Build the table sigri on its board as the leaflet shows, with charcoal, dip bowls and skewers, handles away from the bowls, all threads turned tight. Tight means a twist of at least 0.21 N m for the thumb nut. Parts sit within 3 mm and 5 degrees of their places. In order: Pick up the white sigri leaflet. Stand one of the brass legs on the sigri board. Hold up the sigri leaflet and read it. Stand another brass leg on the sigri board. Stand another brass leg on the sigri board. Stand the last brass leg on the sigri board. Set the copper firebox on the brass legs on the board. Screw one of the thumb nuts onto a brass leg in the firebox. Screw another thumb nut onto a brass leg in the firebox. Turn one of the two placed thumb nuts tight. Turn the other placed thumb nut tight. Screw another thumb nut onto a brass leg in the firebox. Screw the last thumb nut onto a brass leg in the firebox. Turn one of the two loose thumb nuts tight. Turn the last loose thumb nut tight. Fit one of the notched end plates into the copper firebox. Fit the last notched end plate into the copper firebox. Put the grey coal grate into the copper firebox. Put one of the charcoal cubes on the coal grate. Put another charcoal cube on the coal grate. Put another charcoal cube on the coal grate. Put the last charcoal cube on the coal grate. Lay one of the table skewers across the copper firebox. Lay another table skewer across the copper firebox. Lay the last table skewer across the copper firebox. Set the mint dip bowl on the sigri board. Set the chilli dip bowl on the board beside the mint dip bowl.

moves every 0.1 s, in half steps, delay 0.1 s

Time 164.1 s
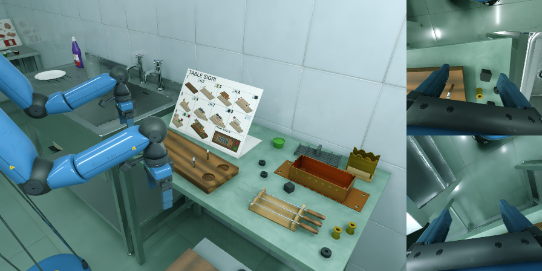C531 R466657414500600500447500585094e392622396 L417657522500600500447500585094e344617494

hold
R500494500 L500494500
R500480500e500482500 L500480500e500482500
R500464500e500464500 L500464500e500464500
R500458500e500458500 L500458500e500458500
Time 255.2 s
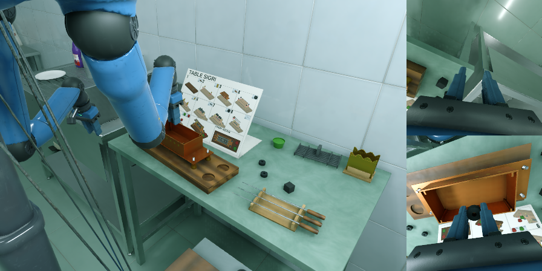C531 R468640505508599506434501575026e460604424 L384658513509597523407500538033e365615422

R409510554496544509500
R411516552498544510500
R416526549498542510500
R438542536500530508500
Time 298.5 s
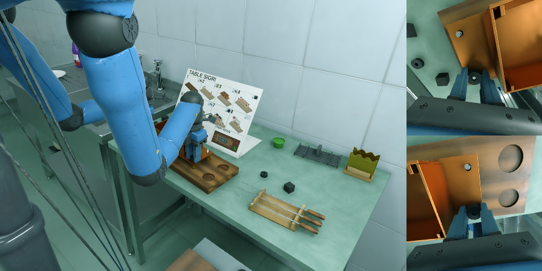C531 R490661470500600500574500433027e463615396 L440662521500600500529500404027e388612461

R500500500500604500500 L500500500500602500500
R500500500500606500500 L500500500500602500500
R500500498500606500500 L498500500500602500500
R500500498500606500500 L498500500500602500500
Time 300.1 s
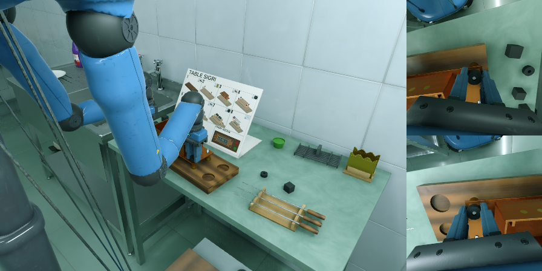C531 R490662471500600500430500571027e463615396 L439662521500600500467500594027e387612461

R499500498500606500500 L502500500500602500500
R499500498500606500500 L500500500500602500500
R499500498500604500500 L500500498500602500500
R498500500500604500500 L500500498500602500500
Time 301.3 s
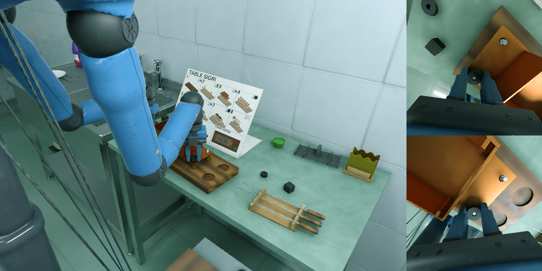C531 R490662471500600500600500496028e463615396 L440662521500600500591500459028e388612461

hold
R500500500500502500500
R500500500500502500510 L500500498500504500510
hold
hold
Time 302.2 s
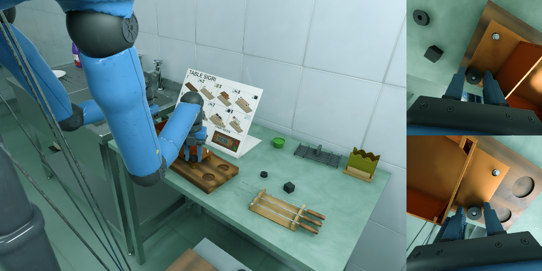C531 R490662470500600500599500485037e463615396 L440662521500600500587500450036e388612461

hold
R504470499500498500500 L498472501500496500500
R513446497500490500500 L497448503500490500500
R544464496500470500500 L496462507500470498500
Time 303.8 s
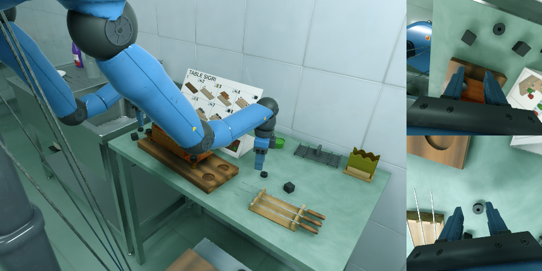C531 R554666467499600500527500596045e494602412 L434656532500600500552500585039e388610468

L489504518500428500500
L489504518500428500500
L490504516500428500500
L490504516500428500500
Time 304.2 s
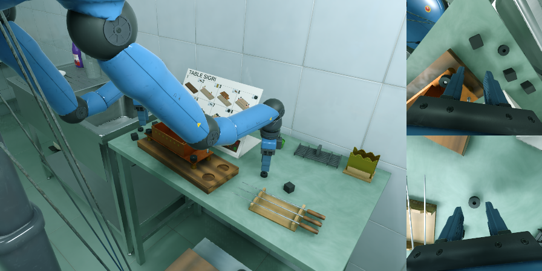C531 R557667467500600500519500598045e498599414 L432658536500600500499500600039e389609470

L492506517500428500500
L492506517500428500500
L491504518500428500503
L489504518502428500500
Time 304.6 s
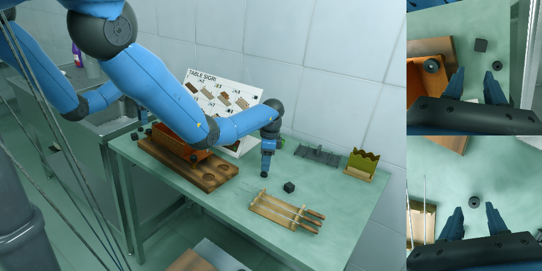C531 R557667467500600500519500598045e497599414 L430659540500600499446501584039e389608472

L489504518502430500500
L490506516500430500500
L492506517500428500500
L492506517500428500500
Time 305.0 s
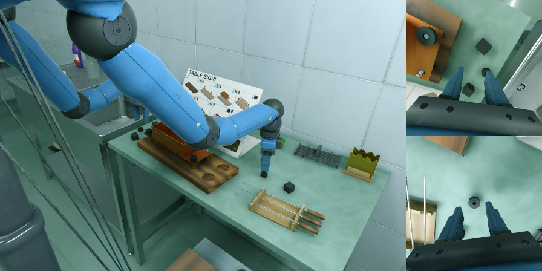C531 R557667467500600500519500598045e497599414 L428660544500600500410500543042e389607475

L491504518500428498500
L491506518500428498500
L490508516500428500500
L490508516500428500500
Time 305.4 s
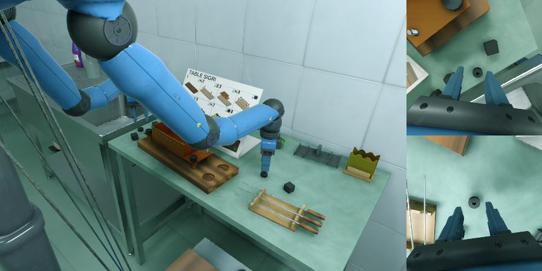C531 R557667467500600500519500598045e497599414 L426662548500600500401500489042e389606477

L491506518500430500500
L492508517500430500500
L492510517502432500500
L492516515500444500500
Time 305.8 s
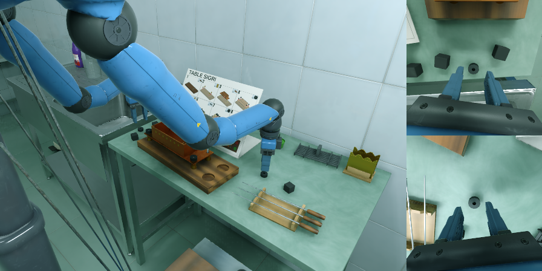C531 R557667467500600500519500598045e497599414 L424664552500600500421500438042e389605480

L493518511500458500500
L497512505500476500500
hold
hold
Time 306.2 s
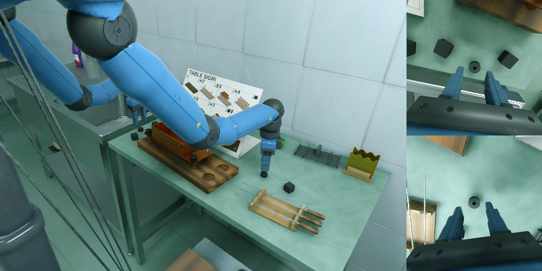C531 R557667467500600500519500598045e497599414 L423667554500600499441499420042e389604482

hold
hold
L500498498
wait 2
R500520500
R500542500
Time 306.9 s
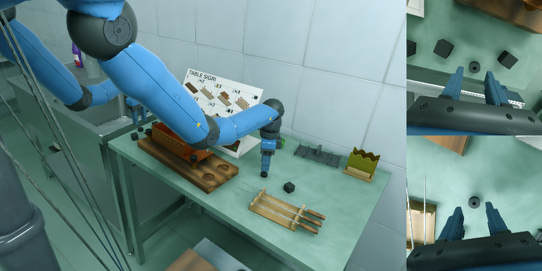C531 R557667467500600500519500598045e497599414 L423667554500600499440500420042e389604482

R500550500
R502546500500498500471
R500528500
R500508500
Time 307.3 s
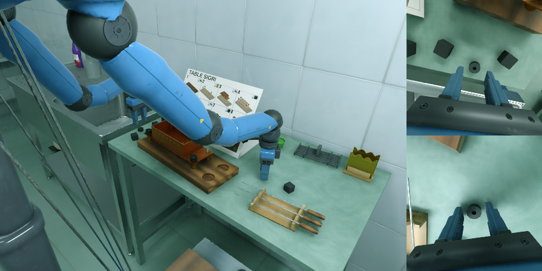C531 R557678467500600500519501598045e500597416 L423667554500600499440499420042e389604482

R500500500
hold
hold
hold
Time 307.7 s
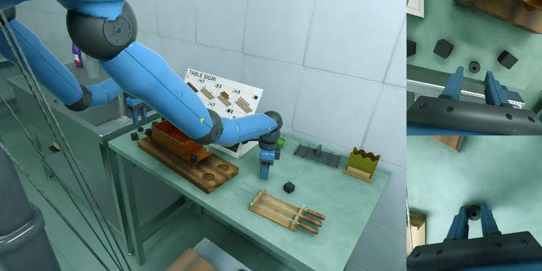C531 R557678467500600500519500598026e500596416 L423667554500600499440500420042e389604482

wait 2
R491476502500494500500
R480454505500486500500
R458452512500468500500
R436460519500450500500
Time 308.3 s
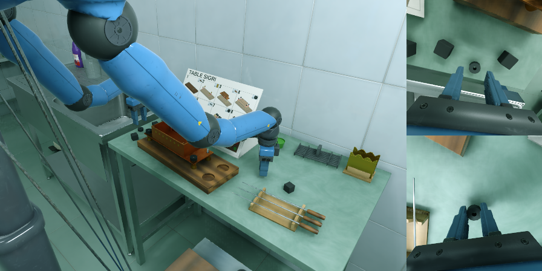C531 R555673467500600500514500599026e497599414 L423667554500600499440499420042e389604482

R422464524500438500500
R417466527500434500500
R415468527500432502500
R415468527498432501500
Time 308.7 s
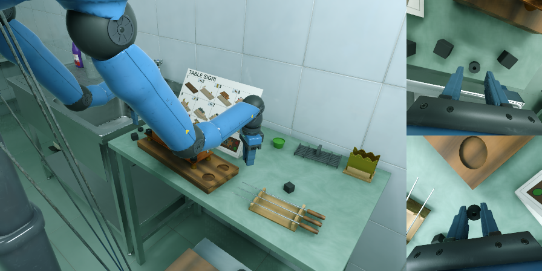C531 R539665473501600501470500595026e486605412 L423667554500600499440499420042e389604482

R415468527498432501500
R415468527500432502500
R415468527500434500500
R418468525500436500500
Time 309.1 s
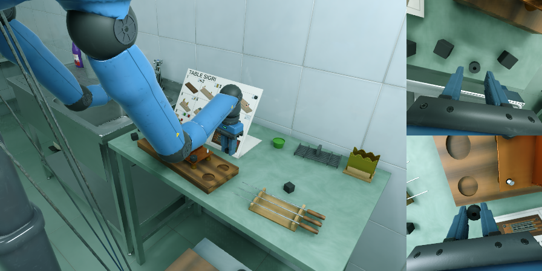C531 R521658479500600500426500567026e478608411 L423667554500600499440499420042e389604482

R429472522500444502500
R444478519500454502500
R469488511500474502500 L500500498
R491496502500492500500
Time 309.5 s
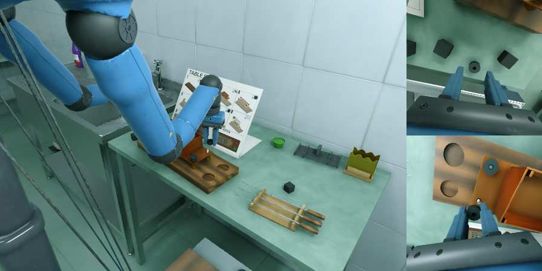C531 R505652484500600500404500529026e472609412 L423667554500600499440499420042e389604482

R500498500
hold
hold
hold
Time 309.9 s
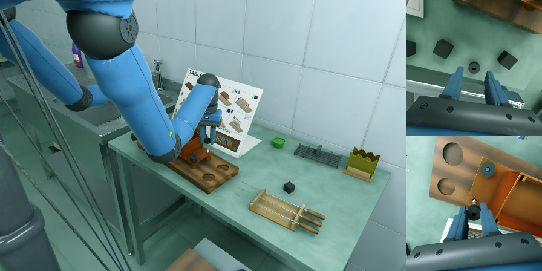C531 R504651484500600500403500526026e472609412 L423667554500600499440499420042e389604482

R500514500
R500530500
R500536498
R500532498
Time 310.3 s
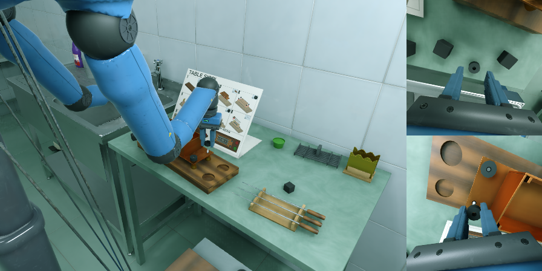C531 R503655484500600500403500526026e472609412 L423667554500600499440499420042e389604482

R500526498
R498520500
R498510500
R500502500500500500500
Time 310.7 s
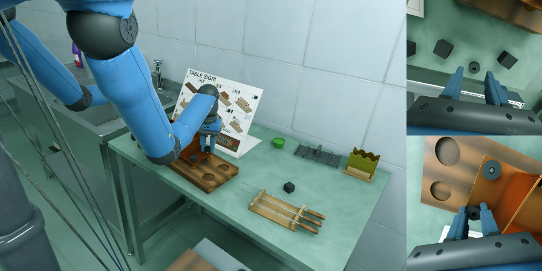C531 R503661484500600500403500526026e471609411 L423667554500600499440500420042e389604482

hold
hold
L498522501
L498544501
L498550500
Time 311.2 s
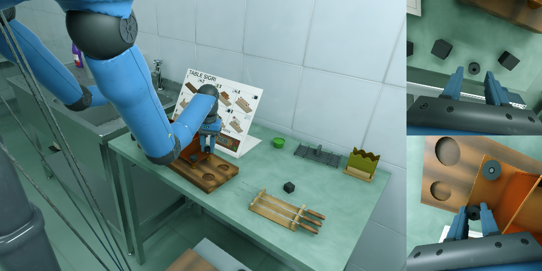C531 R503661484500600500403500526026e471609411 L423670554500600499440499420042e389604482

L500544500502500500473
L500528500
L500510502
hold
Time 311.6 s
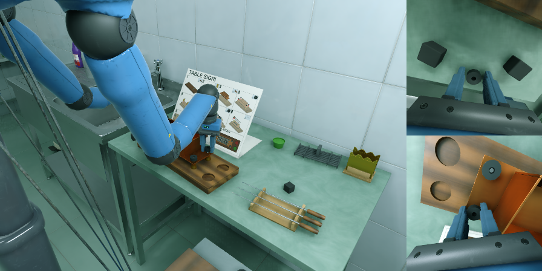C531 R503661484500600500403500526026e471609411 L423678554500600500440500420030e389603483

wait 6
L502500500
hold
hold
hold
L507472496500494500500
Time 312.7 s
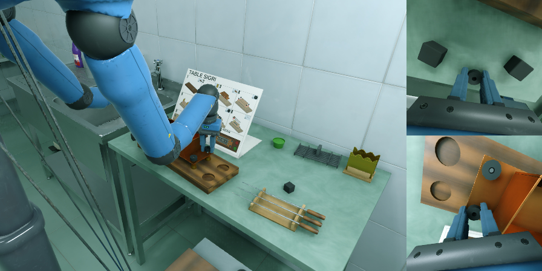C531 R503661484500600500403500526026e471609411 L423678554500600500440500420026e389603483

L519444488500484500500
L539436475500466500500
L559438461498450500500
L571440455498442500500
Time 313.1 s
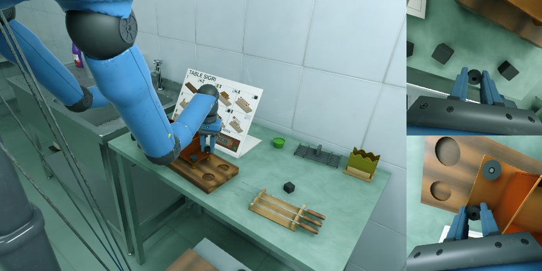C531 R503661484500600500403500526026e471609411 L427669551500600501452501412026e390604480

L573442454500440500500
L573442454500438500500
L571446455498440500500
L558466463498450500500
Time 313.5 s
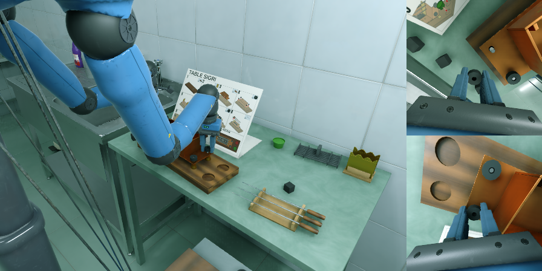C531 R503661484500600500403500526026e471609411 L443655541500600501497501400026e396604477

L544488474500462500500
L524500487500480498500
hold
L500500500
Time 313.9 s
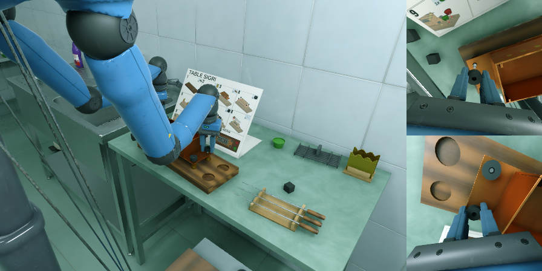C531 R503661484500600500403500526026e471609411 L453651535500600500525500403026e401603475

L500498500500500500500
hold
L500500500
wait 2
L500516500498500501500
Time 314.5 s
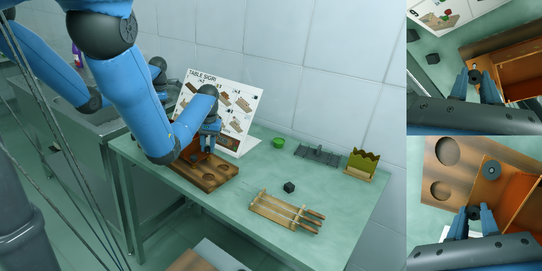C531 R503661484500600500403500526026e471609411 L453651535500600500525500403026e401603475

L500530500
L500534500
L500534500
L500528500
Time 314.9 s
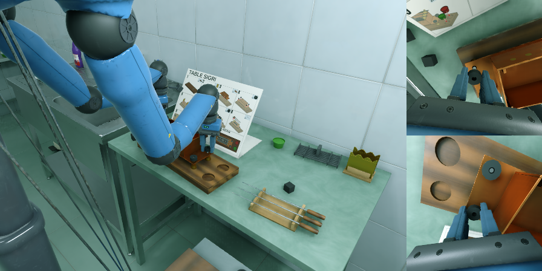C531 R503661484500600500403500526026e471609411 L453656535499600499525499403026e401603476

L500520500
L500510500
hold
hold
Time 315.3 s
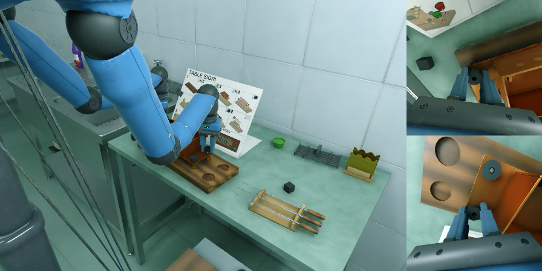C531 R503661484500600500403500526026e471609411 L453661535500600499525499403026e400603475

R500502500500524500500 L500502500500544500500
R500502500500550500500 L500502500500588500500
R500502500500558500500 L500502500500600500500
R500502500500558500500 L500502500500602500500
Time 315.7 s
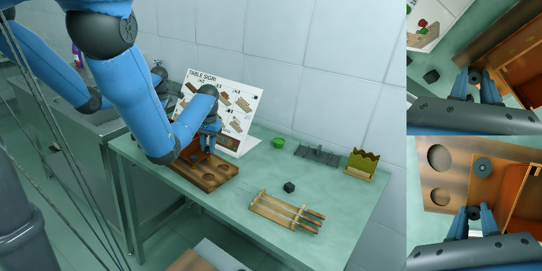C531 R503661484500600500412500548026e471609411 L453661535499600500483500401026e400603475

R500502500500558500500 L500502500500602500500
R500502500500558500500 L500502502498602500500
R500502500500558500500 L500502502498602500500
R500502498500558500500 L500502502500604500500
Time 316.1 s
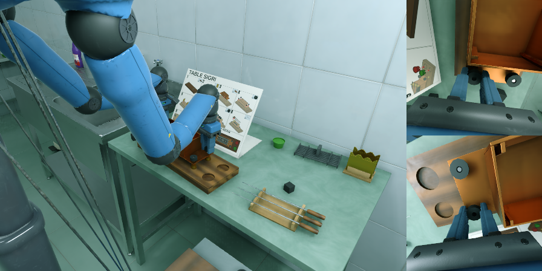C531 R503661484500600500442500581026e472609411 L453661535500600500419499442026e400603475

R500502498500556500500 L500502502500604500500
R500502498500556500500 L500502502500602500500
R500502498500558500500 L500502502500602500500
R500502498500558500500 L500502502500602500500
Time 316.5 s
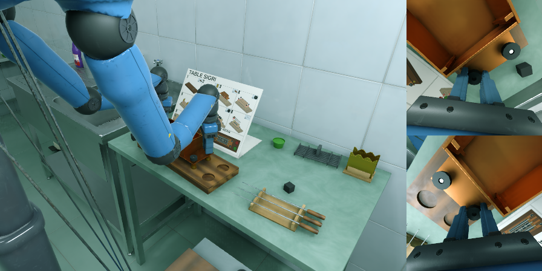C531 R503661484500600500482500598026e472609411 L453661534500600500401500517026e400603475

R500502498500558500500 L500502502500602502500
R500502498500558500500 L501502502500602502500
R500502498500558500500 L501502502498602500500
R500502498500556500500 L501502502500602500500
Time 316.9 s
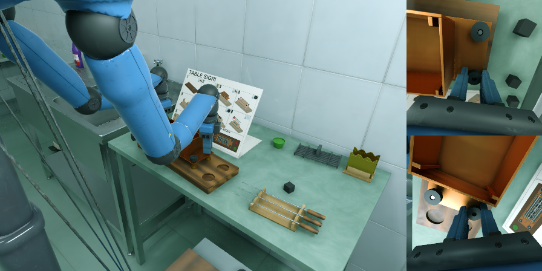C531 R503661484500600500526500597026e472609411 L453661535500600500442500581026e400603475

R500502498500556500500 L501502502500604500500
R500502498500558500500 L501502502500604500500
R500502498500558500500 L501502502500602500500
R499502498500558500500 L501502502500602500500
